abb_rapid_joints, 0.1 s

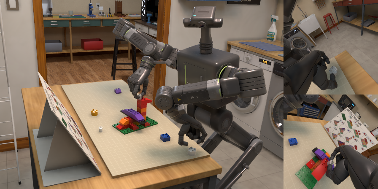R joints 132 27 -104 122 -104 68 -98, 441 -11 137, 3 0 -100, 95 31 3, 4, tips 18 33 106, 20 59 108, 6 45 63, -10 43 56, -22 42 51. L joints 124 44 -122 99 116 -110 -143, 413 318 48, 5 20 -98, 96 -26 0, 22, tips 16 -21 107, 17 -72 107, 6 -43 74, -10 -40 66, -21 -39 60. Torso joints 180. Base. Camera 1183 1042 642, -55 -76 -35, -82 57 4
T_ROB_R: MoveAbsJ [132.1,27.1,-103.6,122.1,-103.7,68.1,-97.7], vmax, fine, tool0;
T_ROB_R: g_MoveTo 3.6;
T_ROB_R: Set_thumb [18.2,33.4,106.0];
T_ROB_R: Set_index [20.1,58.9,108.2];
T_ROB_R: Set_middle [6.4,45.0,62.8];
T_ROB_R: Set_ring [-10.0,43.2,55.5];
T_ROB_R: Set_little [-21.8,42.0,50.5];
T_ROB_L: MoveAbsJ [123.5,44.0,-122.4,99.0,116.3,-110.0,-143.2], vmax, fine, tool0;
T_ROB_L: g_MoveTo 22.3;
T_ROB_L: Set_thumb [16.5,-20.7,106.5];
T_ROB_L: Set_index [16.9,-72.4,107.4];
T_ROB_L: Set_middle [6.5,-43.5,73.7];
T_ROB_L: Set_ring [-9.6,-40.1,65.7];
T_ROB_L: Set_little [-21.2,-39.1,59.5];
Set_torso [179.7];
Set_base [0.0,0.0,0.0];

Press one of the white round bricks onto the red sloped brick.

T_ROB_R: MoveAbsJ [131.4,26.9,-104.1,122.3,-104.6,67.9,-97.1], vmax, fine, tool0;
T_ROB_R: g_MoveTo 0.0;
T_ROB_R: Set_thumb [19.5,46.9,99.7];
T_ROB_R: Set_index [20.9,45.5,99.8];
T_ROB_R: Set_middle [6.5,45.0,62.7];
T_ROB_R: Set_ring [-10.0,42.8,55.7];
T_ROB_R: Set_little [-21.1,41.1,51.3];
T_ROB_L: MoveAbsJ [123.5,43.9,-122.4,98.8,116.3,-110.1,-143.3], vmax, fine, tool0;
T_ROB_L: g_MoveTo 22.5;
T_ROB_L: Set_thumb [16.5,-20.5,106.8];
T_ROB_L: Set_index [16.9,-72.5,107.4];
T_ROB_L: Set_middle [6.5,-43.8,73.3];
T_ROB_L: Set_ring [-9.7,-40.2,65.4];
T_ROB_L: Set_little [-21.3,-39.5,59.1];
